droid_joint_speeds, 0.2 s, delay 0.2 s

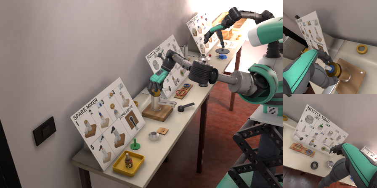R joints 128 44 -80 118 88 -97 74, 422 -84 324, 0 0 -100, 100 0 0, 96, tips 15 -12 123, 21 106 124, 4 106 125, -13 107 122, -28 104 102. L joints 132 48 -126 96 77 -92 113, 554 331 150, 1 -1 -100, -33 -94 0, 42, tips 16 -17 124, 24 -75 125, 6 -73 125, -10 -43 56, -22 -42 51. Torso joints 234. Camera -381 1601 1071, 55 -66 -51, -78 -62 -3

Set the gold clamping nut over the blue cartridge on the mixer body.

[0.00, 0.00, 0.00, 0.01, 0.00, 0.00, 0.00, 0.00, 0.000, 0.000, 0.000, 0.000, 0.000, 0.000, 0.000, 0.000, 0.000, 0.000, 0.000, 0.000, 0.000, 0.000, 0.000, 0.00, 0.70, 0.12, 0.17, 0.18, 1.12, -2.28, 0.72, -0.008, 0.000, 0.003, 0.000, 0.000, 0.000, 0.000, -0.005, 0.003, 0.000, 0.000, 0.000, 0.000, 0.000, 0.000, 0.001]
